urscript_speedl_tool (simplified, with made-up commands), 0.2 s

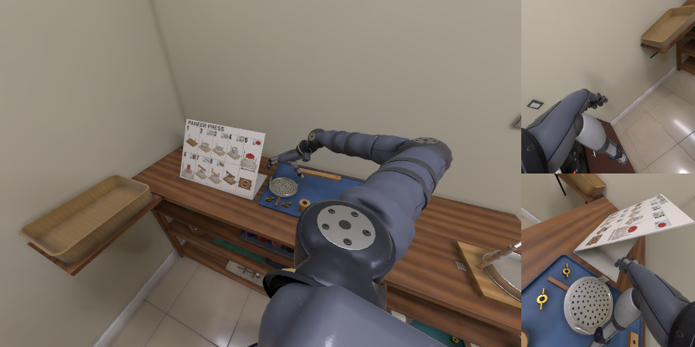R 111 497 611, 1 100 0, -92 0 39, 96, tips 15 -34 109, 21 129 108, 4 129 109, -12 129 107, -30 123 86. L -462 208 -343, 0 100 0, 85 0 -52, 96, tips 15 12 123, 21 -106 124, 4 -106 125, -13 -107 122, -28 -104 102. Base. Head -59 39. Camera 1442, 0 63 78, 100 0 0

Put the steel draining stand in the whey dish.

right: speedl(in_tool([0.001, 0.005, 0.092, -0.02, 0.01, 0.00]), a=5)
right: rq_move(0)
right: set_thumb([0.001, 0.006, 0.005])
right: set_index([0.000, 0.000, 0.000])
right: set_middle([0.000, 0.000, 0.000])
right: set_ring([0.000, 0.000, 0.000])
right: set_little([0.000, 0.000, 0.000])
left: speedl(in_tool([0.000, 0.000, 0.000, 0.00, 0.00, 0.00]), a=5)
left: rq_move(0)
left: set_thumb([0.000, 0.000, 0.000])
left: set_index([0.000, 0.000, 0.000])
left: set_middle([0.000, 0.000, 0.000])
left: set_ring([0.000, 0.000, 0.000])
left: set_little([0.000, 0.000, 0.000])
set_base([0.000, 0.000, 0.00])
set_head([0.00, 0.00])
